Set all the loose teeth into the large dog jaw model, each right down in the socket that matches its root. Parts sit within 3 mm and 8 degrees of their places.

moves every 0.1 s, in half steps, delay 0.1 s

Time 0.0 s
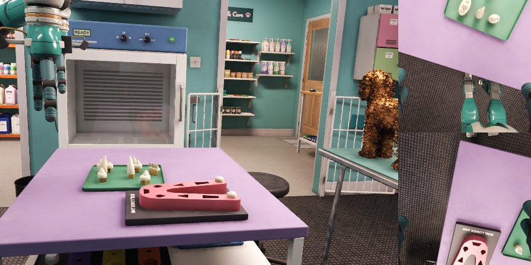C510 R433524414500600499455501589126t500425646i512574647m488574647e436479341 L407519495501600499545499411126t500575645i512426647m488426647e344474534

hold
B500500505
B501499517
B503499532
B504498547
B505498559
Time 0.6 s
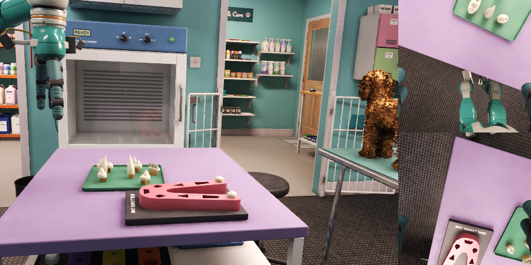C510 R434524421500600500449501586126t500425646i512574647m488574647e439479346 L402519500501600499551499414126t500575645i512426647m488426647e339474535

B505498568
B505498570
B505497569
B505498562
B504498553
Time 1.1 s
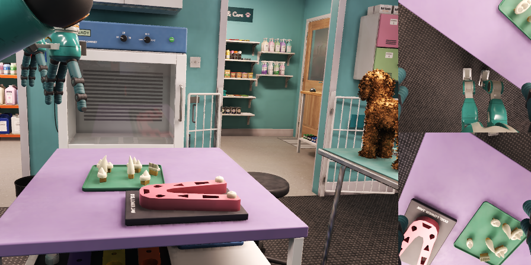C510 R430524448501600499429501571126t500425646i512574647m488574647e454479377 L380519517501600499571499429126t500575645i512426647m488426647e311474535

B503499539
B502499524
hold
hold
hold
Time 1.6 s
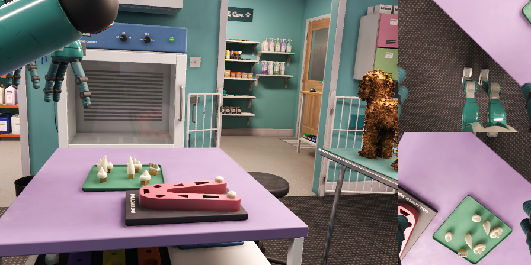C510 R427524459501600499422501563126t500425646i512574647m488574647e459479394 L370519523501600500578499437126t500575645i512426647m488426647e296474533

hold
hold
hold
hold
R505522523500488500500t500506500i500494500m500494500
R511544550500476500500t500512500i500488500m500488500
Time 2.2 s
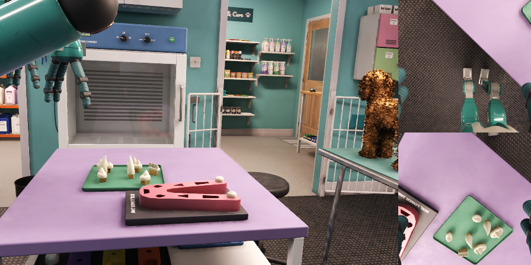C510 R427524459501600500422501562126t500425646i512574647m488574647e459479394 L370519522501600500578499437126t500575645i512426647m488426647e297474533

R517564575500462500500i500489500m500489500
R521574588500450500500t500510499i500490499m500490499
R521578590502444500500t500507500i500489500m500489500e499536575
R520580592502442500500t500506500i500489500m500489500e495538572
R519576588502444500500t500506500i500488500m500488500
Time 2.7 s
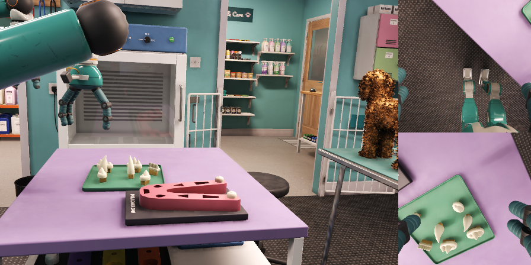C510 R432542481500600499403500525098t500441646i512556647m488556647e459487410 L370519522501600500578499437126t500575645i512426647m488426647e297474533

R518572582502452500500t500506500i500489500m500489500
R514556565502464498500t500507500i500489500m500489500
R511540546502476498500t500508500i500488500m500488500
R505520523t500509500i500488500m500488500
R501506506t500509500i500488500m500488500
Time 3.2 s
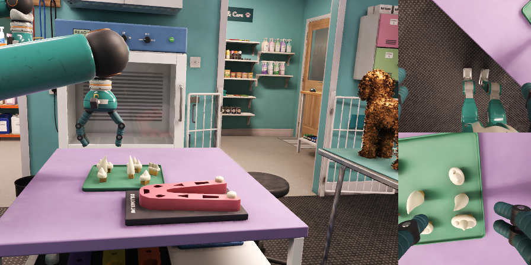C510 R436558498500600499400500491072t500451646i512539647m488539647e456497427 L370519522501600500578499437126t500575645i512426647m488426647e297474533

R500500500t500509500i500489500m500489500
Rt500509500i500495500m500495500
Rt500511500i500496500m500496500
Rt500512500
Rt500504499i500495499m500495499
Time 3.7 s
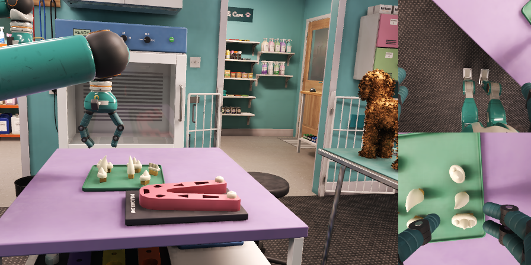C510 R436558498500600500400500491046t500465646i512528647m488528647e456498427 L370519522501600500578499437126t500575645i512426647m488426647e297474533

Rt500501500i500499500m500499500
R504516501t500504499i500497499m500497499
R508540501t500513497i500492498m500492498
R508560501t500504500i500501500m500501500e503522505
R504564501500502500500
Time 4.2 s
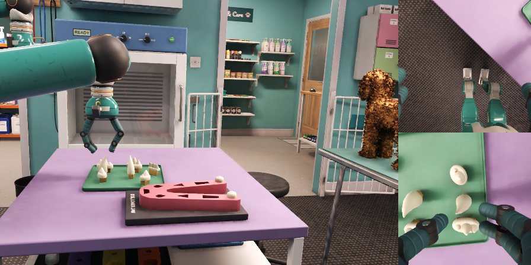C510 R437564498500600500400500491030t500475644i512522646m488522646e457500427 L370519522501600500578499437126t500575645i512426647m488426647e297474533

R500558500
R500546500
R500530500
hold
hold
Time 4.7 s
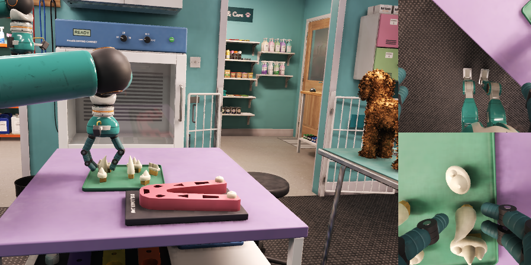C510 R437576498500600500400500492036t500473645i512526646m488526646e458506428 L370519522501600500578499437126t500575645i512426647m488426647e297474533

hold
R500500500t500505500i500495500m500495500
R500502500
R500504500t500505500
Rt500505500i500495500m500495500
R500502500t500505500i500495500m500495500
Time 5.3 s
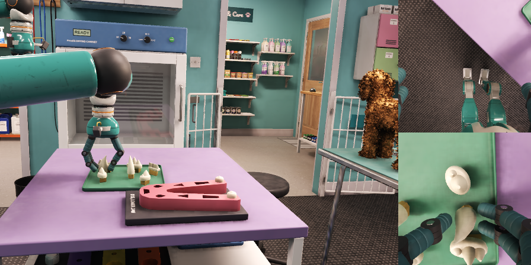C510 R437576498500600500400500492028t500477645i512522646m488522646e458506428 L370519522501600500578499437126t500575645i512426647m488426647e297474533

Rt500505500
Rt500505500i500495500m500495500
Rt500505500i500495500m500495500
Rt500501500i500499500m500499500
R500494500t500505498i500497499m500497499
R500468498t500510495i500494497m500493497
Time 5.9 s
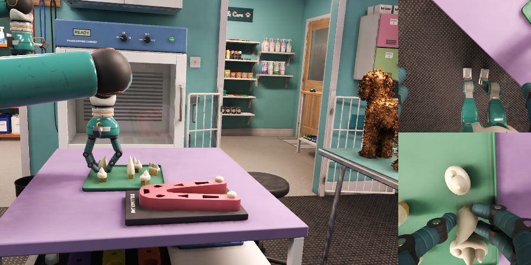C510 R437576498500600500400500492017t500483646i512517647m488517647e458506428 L370519522501600500578499437126t500575645i512426647m488426647e297474533

R505438493t500514494i500490496m500490496
R525424469500498500500t500512495e510456463
R547428442500496500500t500512495m500489496
R563444421500494500500
R572462412500494500500
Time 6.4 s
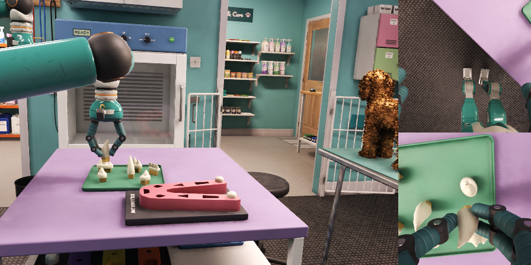C510 R442562492500600500400500490014t500485645i512516646m488517646e460498420 L370519522501600500578499437126t500575645i512426647m488426647e297474533

R575478406498496500500
R575486406498496500500e513490399
R577494407500494500500
R577498407500494498500
R577504407498494498500
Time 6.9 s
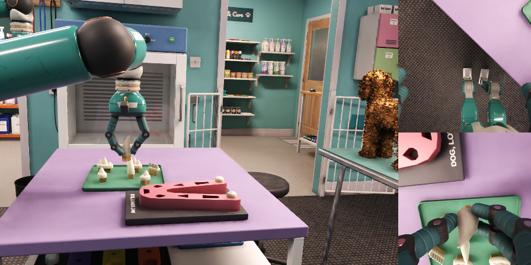C510 R462555467500600500401500485014t500485645i512516646m488517646e465496393 L370519522501600500578499437126t500575645i512426647m488426647e297475533

R575508408
R570514414500496500500
R565520419500496500500e486496435
R550524437e489496456
R532524460500498498500
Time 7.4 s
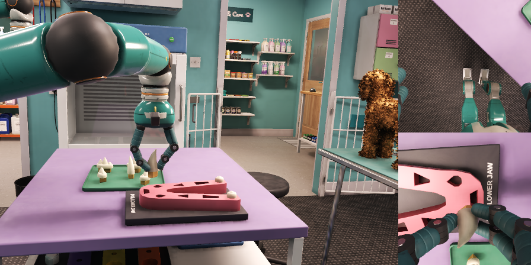C510 R481558443501600500402500481014t500485645i512516646m488517646e463497371 L370519522501600500578499437126t500575645i512426647m488426647e297474533

R515518482
R505506495
hold
R500500500
hold
R500504500499502504500
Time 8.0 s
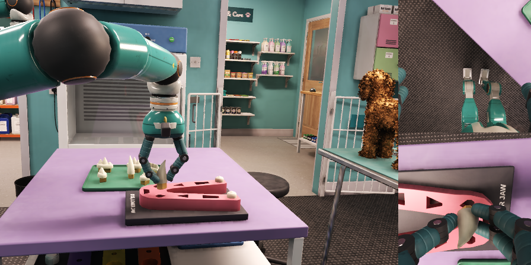C510 R486562437501600500402501480014t500485645i512516646m488517646e462497367 L370519522501600500578499437126t500575645i512426647m488426647e297474533

R500508498501504506500
R498512498503504507500
R500514498
R500514500
R500514500
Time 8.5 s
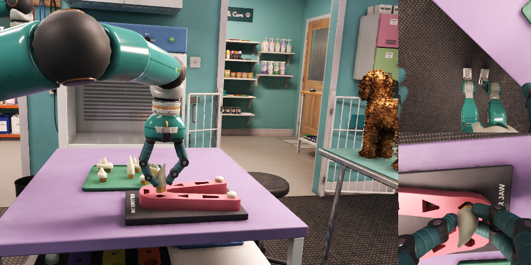C510 R485564437497600501402498482014t500485645i512516646m488517646e462498367 L370519522501600500578499437126t500575645i512426647m488426647e297474533

R500516500
R500516500
R500516500
R500514500
R500508500
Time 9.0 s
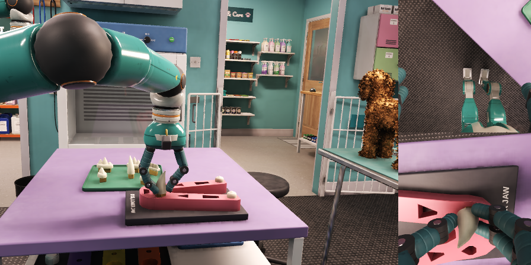C510 R485568437497600501402498482014t500485645i512516646m488517646e463499367 L370519522501600500578499437126t500575645i512426647m488426647e297474533

hold
hold
R500500500t500509497i500494498m500492497
Rt500503499i500498499m500497499
Rt500499500i500501500m500501500
Rt500498500i500502500m500502500
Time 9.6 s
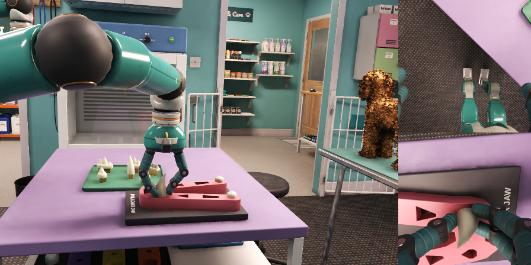C510 R485569437497600501402498482015t500484645i512516646m488517646e463499367 L370519522501600500578499437126t500575645i512426647m488426647e297474533

Rt500497500i500503500m500503500
Rt500496500i500504500m500504500
Rt500492500i500508500m500508500
Ri500506500m500505500
hold
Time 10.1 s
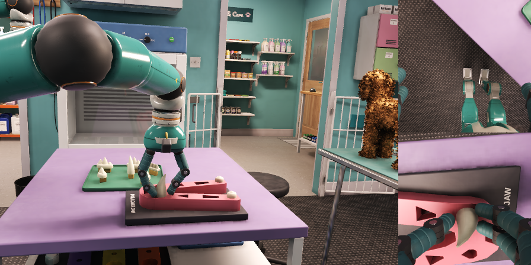C510 R485569437497600501402498482025t500479645i512521646m488522647e463499367 L370519522501600500578499437126t500575645i512426647m488426647e297474533

R500502500
hold
hold
hold
R498472510
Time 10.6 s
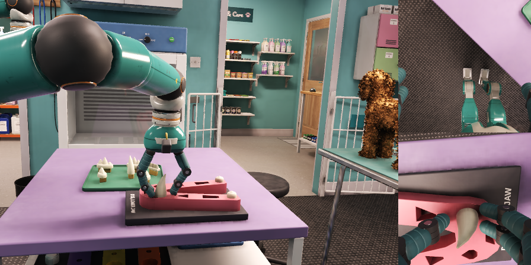C510 R485570437497600501402498482033t500474645i512525646m488525647e463499367 L370519522501600500578499437126t500575645i512426647m488426647e297474533

R496450528500496500500
R488456565500486500500
R481478600500474500500
R480494618500464498500
R479502622500460498500e509508613
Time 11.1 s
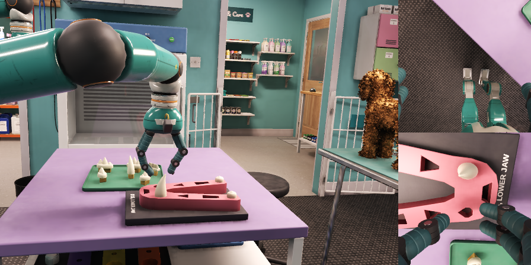C510 R483562450497600501404498473033t500474645i512525646m488525647e465499378 L370519522501600500578499437126t500575645i512426647m488426647e297474533

R480508620500460498500e500506617
R478510620501460496500
R478514620501458496500
R480518618501460496500
R481518612501464496500
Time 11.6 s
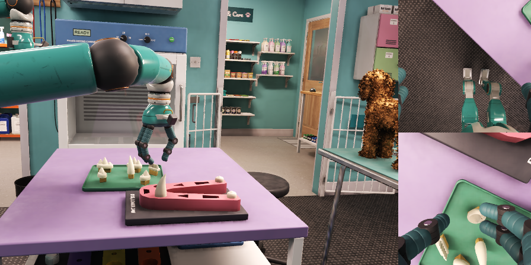C510 R477564486499600499423499436034t500474645i512525646m488525647e464503410 L370519522501600500578499437126t500575645i512426647m488426647e297474533

R480520604500470498500
R486522581500478498500
R492520555500488498500
R498512528502494498500
hold
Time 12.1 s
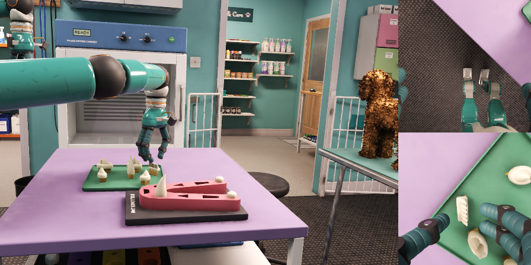C510 R473569508500600499439499421034t500474645i512525646m488525647e453509436 L370519522501600500578499437126t500575645i512426647m488426647e297474533

hold
hold
R500516500500502500500t500504500i500497500m500496500
R500532500t500502500i500499500m500498500e500506500
R500534500t500506498i500495499m500495498e500508500
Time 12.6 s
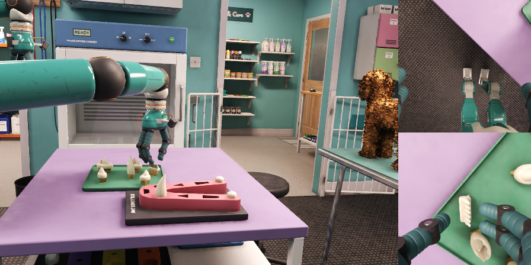C510 R473572508500600500439500421031t500476645i512524646m488523647e453510436 L370519522501600500578499437126t500575645i512426647m488426647e297474533

R500524500t500501500i500499500m500499500
R500514500t500505499i500496499m500496499
Rt500499501i500499501m500500501
R500500500t500503500i500498500m500498500
Rt500498501i500500501m500501501
Rt500502500i500497500m500497500
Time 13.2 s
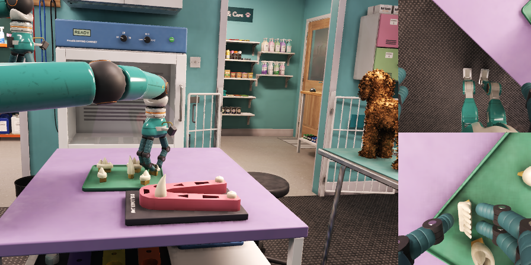C510 R473576508500600500439500421023t500480645i512520646m488520646e453512437 L370519522501600500578499437126t500575645i512426647m488426647e297474533

R500502500t500504500i500496500m500496500
R500504500t500504500i500495500m500495500
R500504500t500504500i500496500m500495500
Rt500504500i500496500m500496500
R500502500i500496500m500495500
Rt500499500i500499500m500499500
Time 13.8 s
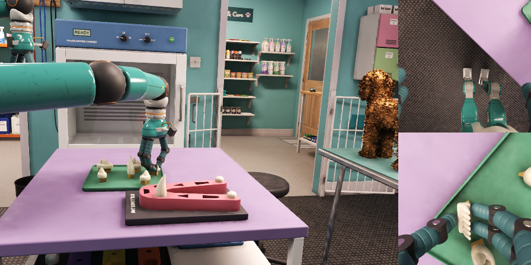C510 R473577508500600500438500421015t500484645i512516646m488515647e453512437 L370519522501600500578499437126t500575645i512426647m488426647e297474533

Rt500504498i500497498m500496498
Rt500509496i500493497m500493497
R500500500t500513495i500491497m500491497
R500494500i500492497m500492497
R501468496
R502444488500502500500i500491497m500491497
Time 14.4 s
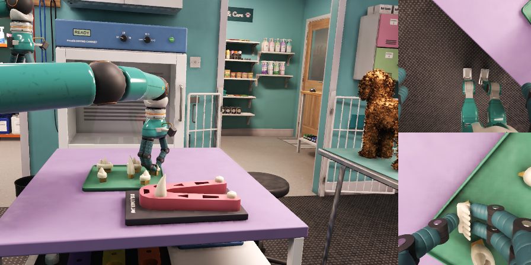C510 R473577508500600500438500421011t500486645i512514646m488514646e453512437 L370519522501600500578499437126t500575645i512426647m488426647e297474533

R503438454500514500500
R503448417498526500500m500491496
R506460394500534500500
R505472385500538500500e539466380
R506484384500540502500e530474383
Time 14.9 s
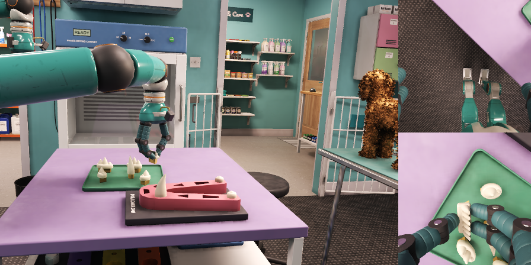C510 R474563492501600500426501432011t500486645i512514646m488513646e461504419 L370519522501600500578499437126t500575645i512426647m488426647e297474533

R506488384500542502500e518478385
R506496384498542502500
R506498384498540502500
R505502389500536502500
R505510402500530500500
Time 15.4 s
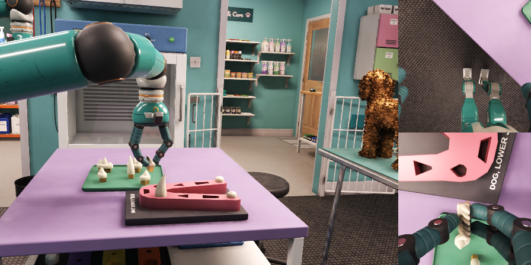C510 R476560461501600499406501465011t500486645i512514646m488513646e466498388 L370519522501600500578499437126t500575645i512426647m488426647e297474533

R503518426498520500500
R503522452498512502500
R501514478500506502500
hold
R500500500
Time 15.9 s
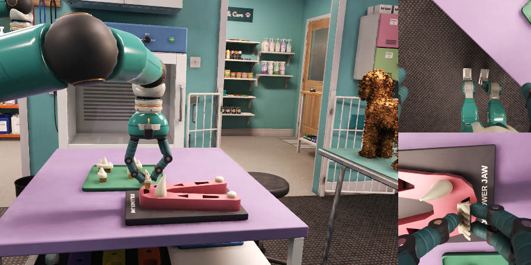C510 R476564444501600499402500482011t500486645i512514646m488513646e463498371 L370519522501600500578499437126t500575645i512426647m488426647e297474533

hold
hold
R498504502498496498500
R496508501496494497500
R496510499
R500512500
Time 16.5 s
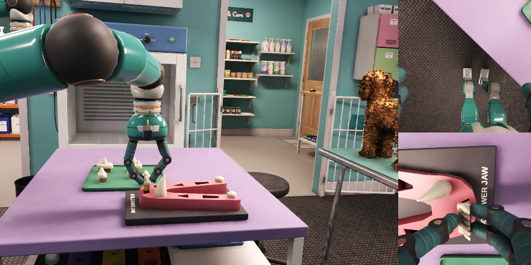C510 R476565444502600498402501479011t500486645i512514646m488513646e464498372 L370519522501600500578499437126t500575645i512426647m488426647e297474533

R500516500
R500518500
R500516500
R500512500
R500506500
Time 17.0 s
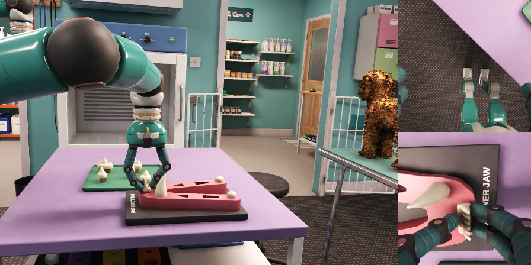C510 R476569444502600498402501479011t500486645i512514646m488513646e464499372 L370519522501600500578499437126t500575645i512426647m488426647e297474533

hold
hold
R500502500t500506498i500496499m500496499
R500504500t500499500i500499500m500499500
Rt500498500i500501500m500501500
Rt500498500i500503500m500503500
